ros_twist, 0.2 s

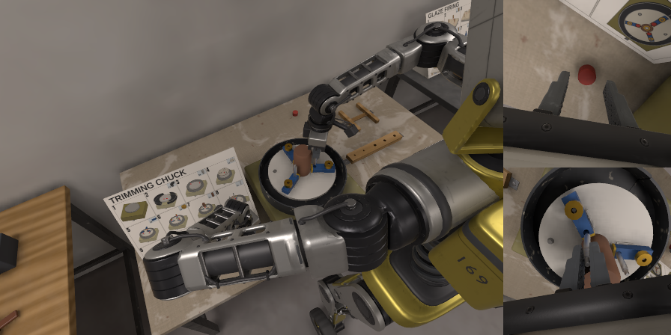R 374 50 239, 0 0 -100, -75 67 0, 9. L 299 356 45, 0 0 -100, 27 -96 0, 46. Base. Camera -45 385 895, 57 -16 -80, -42 -90 -12

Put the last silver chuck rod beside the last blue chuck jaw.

right_twist: {linear: {x: 0.004, y: -0.003, z: -0.023}, angular: {x: 0.00, y: 0.00, z: 0.00}}
right_gripper: {position: 0.000}
left_twist: {linear: {x: 0.000, y: 0.000, z: 0.000}, angular: {x: 0.00, y: 0.00, z: 0.00}}
left_gripper: {position: 0.046}
cmd_vel: {linear: {x: 0.000, y: 0.000}, angular: {z: 0.00}}
